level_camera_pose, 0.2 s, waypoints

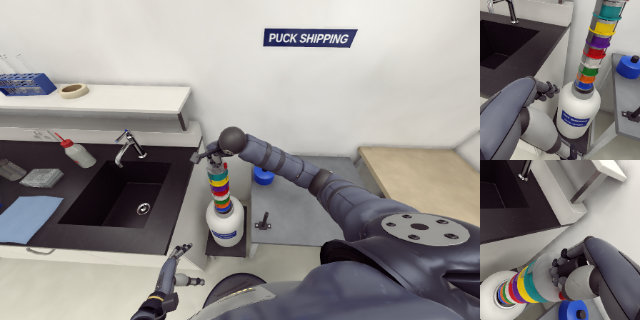R -87 480 391, 1 100 -1, -54 1 84, 0, tips 16 46 121, 26 54 124, 5 50 122, -10 42 56, -22 42 51. L -151 626 89, 55 77 33, 52 0 -85, 96, tips 15 12 123, 21 -106 124, 4 -106 125, -13 -107 122, -28 -104 102. Base. Head -21 49. Camera 1297, 0 76 66, 100 0 0
R478620348501600499446501584000t500500500i500500500m500500500r500500500l500500500 L462656272555577533552500415096t500500500i500500500m500500500r500500500l500500500 B500500500 E500500

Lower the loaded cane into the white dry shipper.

R478617347500600500446499584000t506540471i492477488m499483489r500499501 L463656271555577533552500415096
